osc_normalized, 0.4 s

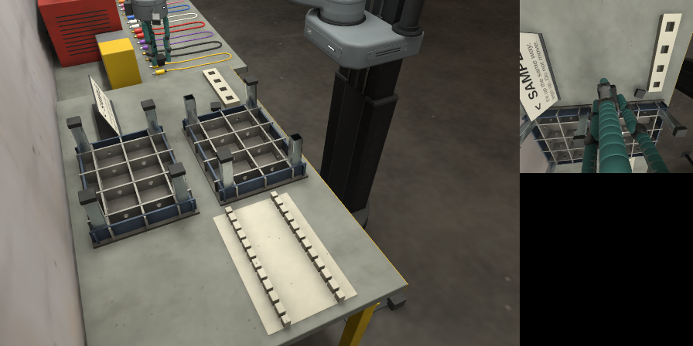R 619 -187 191, 1 -1 -100, -76 -65 0, 40. Base. Camera 808 994 783, -30 -65 -70, -91 42 0

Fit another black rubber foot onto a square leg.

[-0.109, 0.582, -0.002, 0.002, -0.008, -0.126, 0.54, 0.000, 0.000, 0.000]
